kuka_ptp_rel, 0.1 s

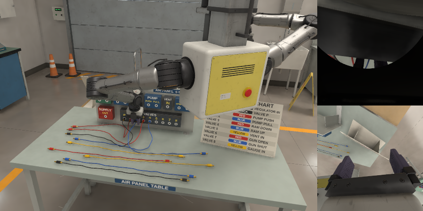R joints 8 114 8 127 119 -88 37, 325 -402 525, 0 0 -100, 0 -100 0, 94. L joints 67 41 -105 95 62 -52 30, 506 203 80, 17 -12 -98, -57 -82 0, 26. Torso joints 524. Base. Camera -765 652 828, 82 -39 -43, -42 -91 3

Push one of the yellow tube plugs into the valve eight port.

R: PTP_REL {A1 0.19, A2 -0.09, A3 -0.14, A4 0.17, A5 0.00, A6 -0.07, A7 0.10}
L: PTP_REL {A1 0.18, A2 1.09, A3 -0.38, A4 1.52, A5 0.15, A6 0.11, A7 -1.71}
